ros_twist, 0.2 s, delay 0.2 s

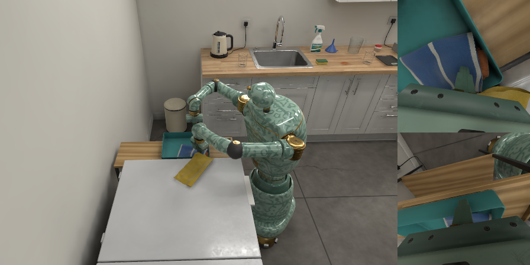R 446 -334 71, 9 25 -97, -93 37 1, 0. L 493 -147 44, -5 -13 -99, -34 93 -10, 0. Base. Camera 1007 1071 1238, -31 -73 -61, -92 40 -1

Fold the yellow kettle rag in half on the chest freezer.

right_twist: {linear: {x: 0.003, y: 0.003, z: 0.002}, angular: {x: 0.00, y: 0.00, z: 0.00}}
right_gripper: {position: 0.000}
left_twist: {linear: {x: 0.006, y: 0.002, z: -0.001}, angular: {x: 0.00, y: 0.00, z: 0.00}}
left_gripper: {position: 0.000}
cmd_vel: {linear: {x: 0.000, y: 0.000}, angular: {z: 0.00}}
